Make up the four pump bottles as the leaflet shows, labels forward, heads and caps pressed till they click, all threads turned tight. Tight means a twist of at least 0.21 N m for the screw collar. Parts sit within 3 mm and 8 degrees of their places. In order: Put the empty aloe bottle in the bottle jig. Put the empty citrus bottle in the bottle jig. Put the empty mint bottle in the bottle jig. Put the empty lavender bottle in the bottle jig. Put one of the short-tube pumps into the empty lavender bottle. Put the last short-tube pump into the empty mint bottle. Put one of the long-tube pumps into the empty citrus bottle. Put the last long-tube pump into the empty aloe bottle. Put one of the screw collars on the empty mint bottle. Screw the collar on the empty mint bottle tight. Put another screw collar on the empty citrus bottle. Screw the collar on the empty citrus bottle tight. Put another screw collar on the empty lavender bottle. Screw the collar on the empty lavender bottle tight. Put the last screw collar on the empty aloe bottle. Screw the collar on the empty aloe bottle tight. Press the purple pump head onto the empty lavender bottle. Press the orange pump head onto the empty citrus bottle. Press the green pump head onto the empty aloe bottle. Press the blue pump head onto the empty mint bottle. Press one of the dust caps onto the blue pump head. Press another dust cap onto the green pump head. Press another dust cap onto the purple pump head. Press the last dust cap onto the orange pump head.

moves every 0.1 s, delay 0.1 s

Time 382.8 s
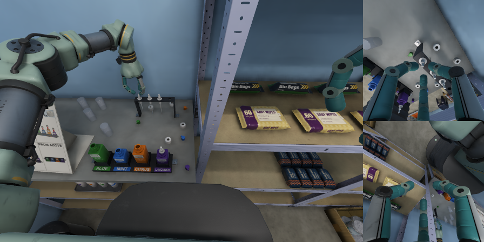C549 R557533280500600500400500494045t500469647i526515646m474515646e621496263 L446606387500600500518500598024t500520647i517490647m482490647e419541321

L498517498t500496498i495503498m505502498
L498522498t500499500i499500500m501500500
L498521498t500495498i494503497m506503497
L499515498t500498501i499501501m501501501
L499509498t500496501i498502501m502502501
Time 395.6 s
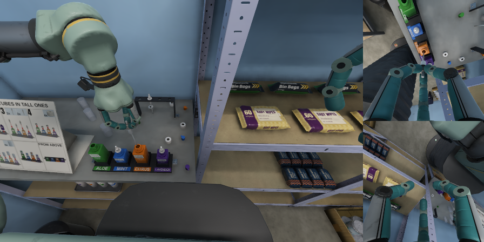C549 R557533280500600500400500494045t500469647i526515646m474515646e621496264 L458584318500600500483500599006t500510645i510494645m489494645e390525302

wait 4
L501498499
hold
hold
hold
L500499499
hold
hold
L499501500499500499500
L498504501498500499500
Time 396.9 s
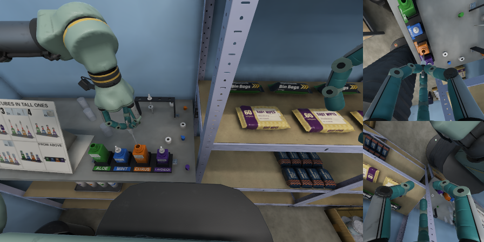C549 R557533280500600500400500494045t500469647i526515646m474515646e621496264 L459584318500600500483500599006t500510645i510494645m489494645e390525302

L498511501
L499520500
L499533499
L500543499
L500550499
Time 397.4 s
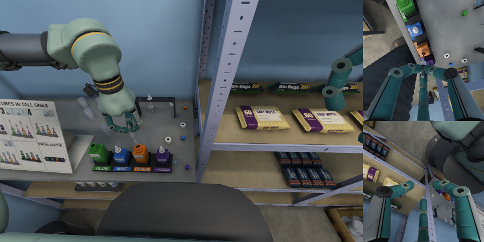C549 R557533280500600500400500494045t500469647i526515646m474515646e621496264 L458591318501600498484502599006t500510645i510494645m489494645e390529303

L500552499
L500548498
L500540498
L500530498
L500521498
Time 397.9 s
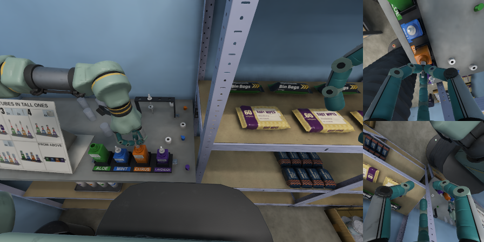C549 R557533280500600500400500494045t500469647i526515646m474515646e621496264 L458610318501600498483502599006t500510645i510494645m489494645e390541305

hold
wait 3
Lt500495498i494503497m507503497
L499498499t500499500i499500500m501500500
Lt500502500i501499500m499499500
L499497499t500503500i502499500m498499500
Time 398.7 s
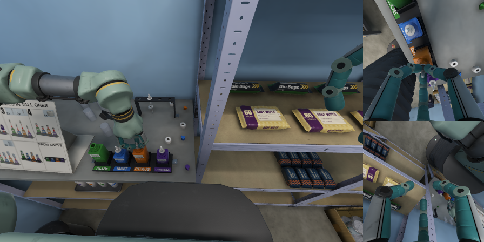C549 R557533280500600500400500494045t500469647i526515646m474515646e621496264 L458613318501600498483502599008t500510646i511493646m488493646e389544306

L500496499t500504499i503498499m497498499
L500492499t500509500i508496500m493496500
L500482499t500511501i509495501m492495501
L500471502t500505501i504498501m498499501
L500463517m500501501
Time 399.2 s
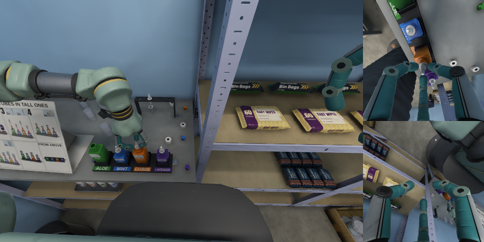C549 R557533280500600500400500494045t500469647i526515646m474515646e621496264 L458611318501600498484502599027t500521646i518489646m481489646e389543306

L501462535
L502468554m501501500
L502476567
L502483575501500500500i500500501
L501488578
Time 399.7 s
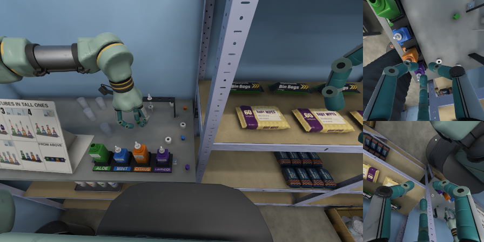C549 R557533280500600500400500494045t500469647i526515646m474515646e621496264 L458599335501600498483503599025t500520646i518489646m482490647e393535307

L501491578
L501494578502500501500
L501497579
L502502578
L501509574
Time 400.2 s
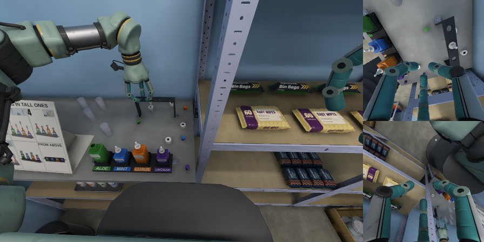C549 R557533280500600500400500494045t500469647i526515646m474515646e621496264 L458596366501600498483502599025t500520646i518489647m482490647e407533315

L501517565
L500525545502500501500
L500529524
L500523508
L499514501
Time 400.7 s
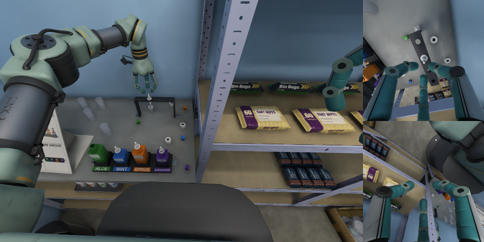C549 R557533280500600500400500494045t500469647i526515646m474515646e620496263 L458604386500600499483501599025t500520646i518489647m482490647e426539323

hold
hold
hold
hold
hold
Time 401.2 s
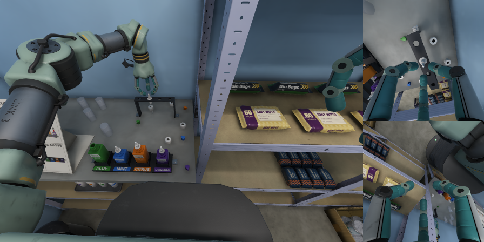C549 R557533280500600500400500494045t500469647i526515646m474515646e621496263 L458606387500600500483500599025t500520646i518489647m482490647e427542324

hold
hold
hold
L499498498
L498498498
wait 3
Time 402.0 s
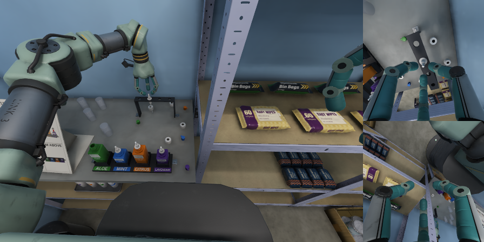C549 R557533280500600500400500494045t500469647i526515646m474515646e621496263 L458606387500600500483500599025t500520646i518489647m482490647e426542323

L498508498i499501499
L498516498t500496499i494504497m506503498
L498522497t500498500i498501500m502501500
L498521498t500495498i493504497m507504497
L499515498t500499501i500500501m501500501
L499508498t500497501i498502501m503501501
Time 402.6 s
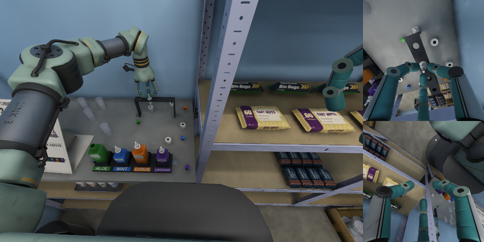C549 R557533280500600500400500494045t500469647i526515646m474515646e621496263 L458612386500600500483500599017t500517646i514492646m486492646e426545324

L499504498i499501502m501501502
L499500498t500496501i497502501m503502501
L499494498t500491496i490506494m510506494
L499485498t500484492i481510488m519511488
L499470498t500490495i488507493m513508492
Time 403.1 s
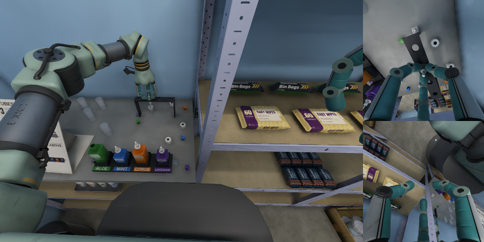C549 R557533280500600500400500494045t500469647i526515646m474515646e621496263 L458614386500600500483500599009t500513647i511494646m489494647e425546324

L499456498t500492496i490506495m511507494
L499446498
L499441498i490506494
L500440498
L498441495m510506494
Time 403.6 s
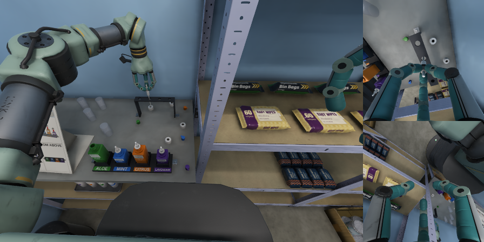C549 R557533280500600500400500494045t500469647i526515646m474515646e621496263 L457599386500600500483500599007t500512646i510494646m490494646e426537323

L489447481i491505495
L477456463
L464468445
L456479433
L452487426t500493497m509506495
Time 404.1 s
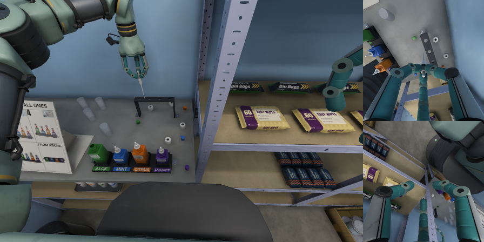C549 R557533280500600500400500494045t500469647i526515646m474515646e620496263 L452580378500600500483500599007t500512646i510494646m490494646e417524316

L452492423
L453495423
L453497423i492505496
L453499423
L452501423i493504496m508505495
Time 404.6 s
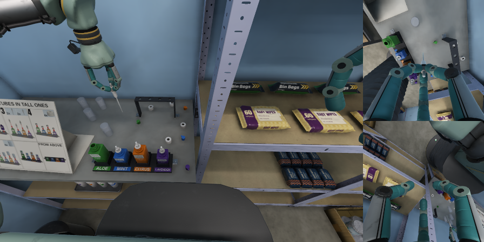C549 R557533280500600500400500494045t500469647i526515646m474515646e621496264 L435576350500600501483499599007t500512646i510495646m490494646e388522298

L454504426t500494497m508505496
L458507432i494504496m507504496
L468512447
L478517463i494504497
L488517479i493504497m507505496
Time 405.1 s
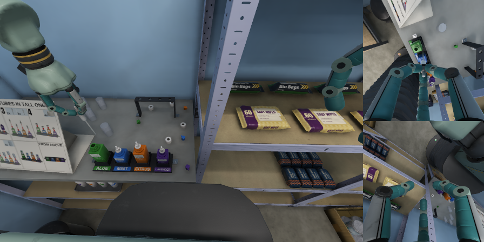C549 R557533280500600500400500494045t500469647i526515646m474515646e621497264 L419578323500600501483499599007t500512646i510495646m490494646e368528275

L495513490t500493497i492504496m508505496
L499508496
L500504498i493504496
L501502498t500494497m507505496
Lt500495497i494504497m506505496
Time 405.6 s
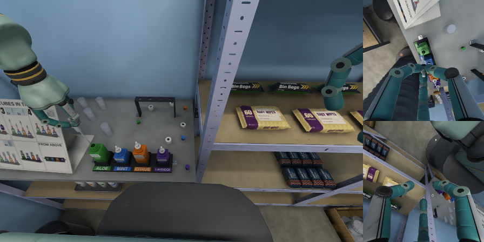C549 R557533281500600500400500494045t500469647i526515646m474515646e621497264 L416584318500600500483500599007t500512646i510494646m490494646e365532270

Li495503497
Lt500495498m506504497
Lt500494497i494504496m507504496
Lt500492496i492505495m509506495
hold
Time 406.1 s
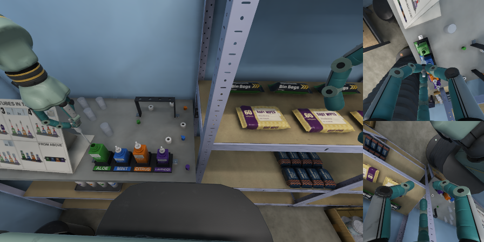C549 R557533280500600500400500494045t500469647i526515646m474515646e621496264 L416584318500600500483500599008t500513646i510494646m490494646e365532271

hold
Lt500492496i491505495m510506494
Lt500491496
L501498499
Li491506495m510507494
hold
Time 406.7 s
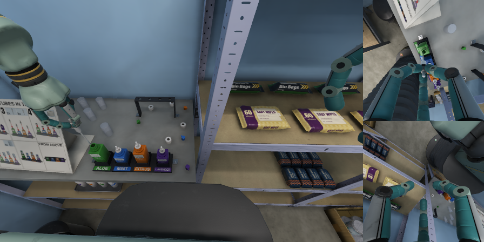C549 R557533280500600500400500494045t500469647i526515646m474515646e621496264 L416584318500600500483500599007t500512646i510494646m490494646e365532271

L501499499
Lt500492496i492505496m509506495
L501499499
Lt500493496m508506495
L501500499t500493497
L501509498501500500500i493504496
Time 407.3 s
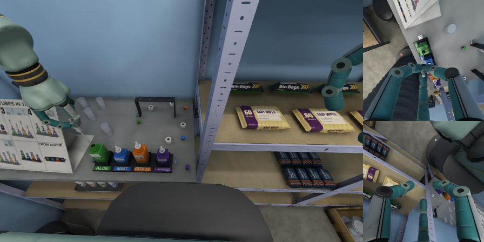C549 R557533280500600500400500494045t500469647i526515646m474515646e621496264 L416584318500600500483500599007t500512646i510494646m490494646e365532271

L501521497502500500500
L501535497
L501544498m507505496
L501550498t500494497i494504497
L501552499e498517503
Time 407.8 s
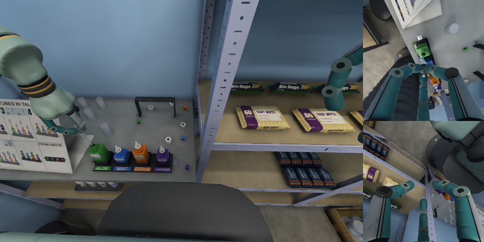C549 R557533280500600500400500494045t500469647i526515646m474515646e621496264 L416593318500600501483499599007t500512646i510494646m490494646e364537271

L501547498
L500540498m506504497
L500529498i495503497
L500521499
hold
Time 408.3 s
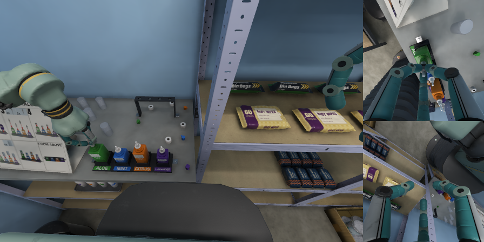C549 R557533280500600500400500494045t500469647i526515646m474515646e621496264 L416610318500600501483499599008t500512646i510494646m490494646e364542272

L501505499
hold
hold
Li494504497m507505496
hold
Lt500495498i495503498m505504497
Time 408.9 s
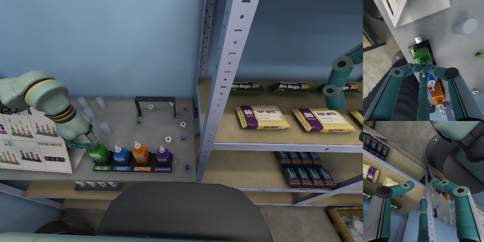C549 R557533280500600500400500494045t500469647i526515646m474515646e621496264 L417613318500600501483499599007t500512646i510494646m490494646e364543272

L500499499t500498499i498501499m502501499
L500498499t500501500i501500500m499500500
L500497499t500502500i502499500m498499500
Lt500503500i503498500m497498500
L500495499t500504500i504498500m496498500
L501492499t500510500i509495500m490494500
L501481499
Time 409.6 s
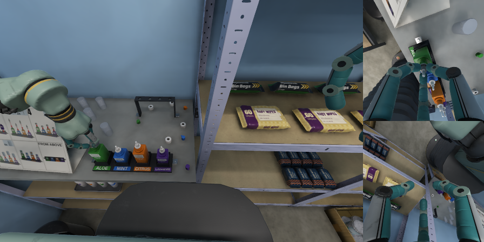C549 R557533280500600500400500494045t500469647i526515646m474515646e621496264 L416613318500600501483499599014t500516647i513493646m487492646e364543272

L503470500500499500500t500503500i503498500m496498500
L514461506500493500500t500507500i507495501m493496501
L528460514500486500500
L546475525500481500500m495497500
L561494533500478500500
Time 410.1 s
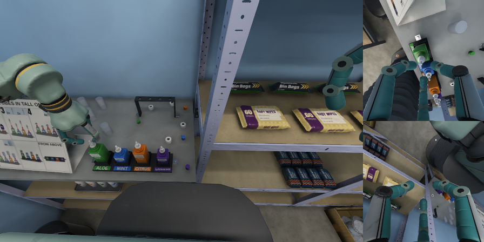C549 R557533280500600500400500494045t500469647i526515646m474515646e621496264 L420603320500600502478498598038t500527647i523487647m477487647e365539275

L570512538500477499500
L574522539500477499500e557505569
L574527539500476499500
L573530538500476499500
L573532538500476499500
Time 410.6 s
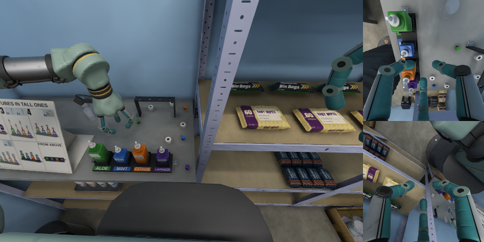C549 R557533280500600500400500494045t500469647i526515646m474515646e621496264 L444606334500600501450499587043t500529647i525485647m475485646e383538299

L572534538500477499500
L572535538500477499500
L571535538501477500500
L570536538501476500500
L569536537501477500500
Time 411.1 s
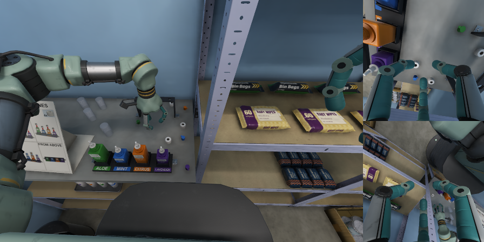C549 R557533280500600500400500494045t500469647i526515646m474515646e621496263 L471619350500600500426500567043t500529647i525485647m475485646e410548319

L566536535501477499500
L560534533501479499500
L547532526501482499500
L532528518501486500500
L517520509501491500500
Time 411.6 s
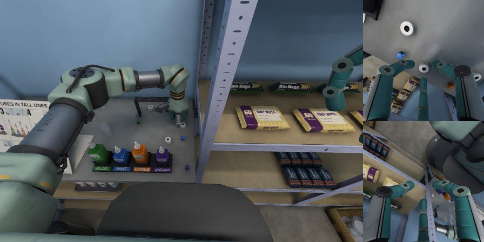C549 R557533280500600500400500494045t500469647i526515646m474515646e620496263 L496633364500600499409500542043t500529647i525485647m475485646e438560326

hold
hold
hold
hold
hold
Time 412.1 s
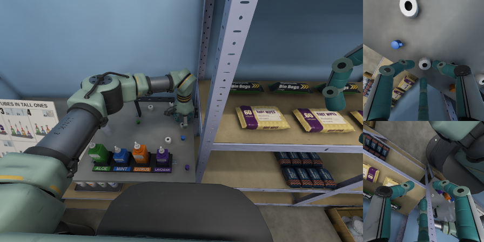C549 R557533280500600500400500494045t500469647i526515646m474515646e620496263 L500638367500600500406500535043t500529647i525485647m475485646e445564326

hold
hold
L498498499
L497498500
hold
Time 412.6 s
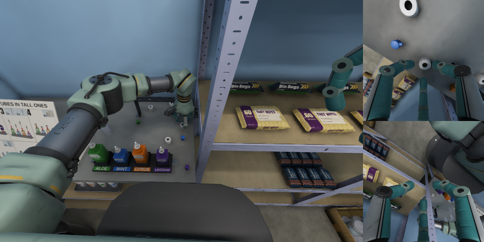C549 R557533280500600500400500494045t500469647i526515646m474515646e620496263 L500638367500600500406500535043t500529647i525485647m475485646e445564326

hold
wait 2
L498506499t500498500i497502499m502501500
L497513500t500494498i491505497m507505498
L497518500t500498499i496502499m503502499
L497516499t500494498i492505497m508505497
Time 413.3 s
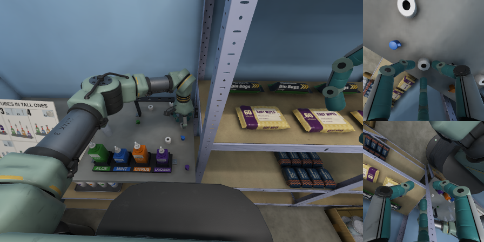C549 R557533280500600500400500494045t500469647i526515646m474515646e620496263 L500640368500600500406500535038t500527646i523487646m477486646e445565326

L498512499t500498501i499501501m502501501
Li499501502
L499503499t500499502i504498502m496498502
L499500499t500497501m497498501
L499494499t500494498i492505497m508505497
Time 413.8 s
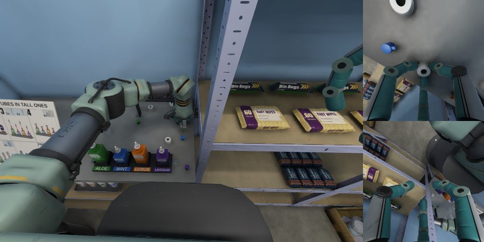C549 R557533280500600500400500494045t500469647i526515646m474515646e620496263 L499645368500600500406500535029t500523646i519489647m480489646e446568325

L497485498t500497500i497502500m503501500
L489467495t500495498i494503498m506503498
L477452490t500488495i487507493m513507493
L459445485t500483492i480511488m520511489
L444448479t500487494i483510491m517510491
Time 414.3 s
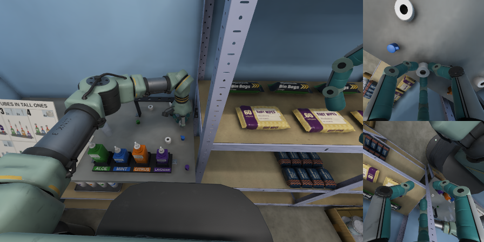C549 R557533280500600500400500494045t500469647i526515646m474515646e620496263 L497638367500600500406500535025t500519646i518490646m481489646e441563326

L434454473i485509492m515509492
L431460467t500489494
L431465460t500489495i486508493m514508493
L433469454
L436472447i485508492
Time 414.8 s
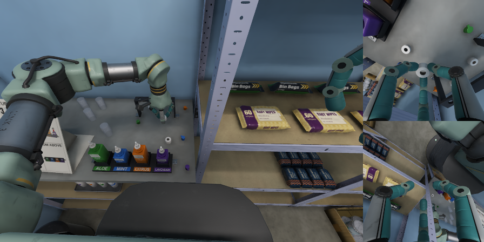C549 R557533280500600500400500494045t500469647i526515646m474515646e621496263 L475620357500600501406500535023t500518646i517490646m482490645e414551321

L439475443m515509492
L441478439
L443481437
L447485437
L452490441
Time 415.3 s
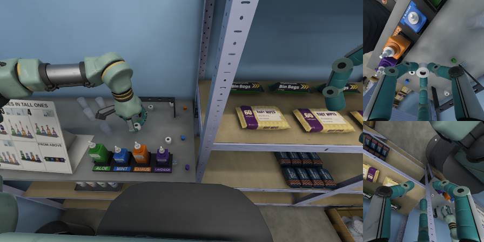C549 R557533280500600500400500494045t500469647i526515646m474515646e621496264 L451611335500600501406500535023t500518646i517490645m482490645e388545305

L462500453
L474509467
L485514481
L493515491
L498512497e500504500
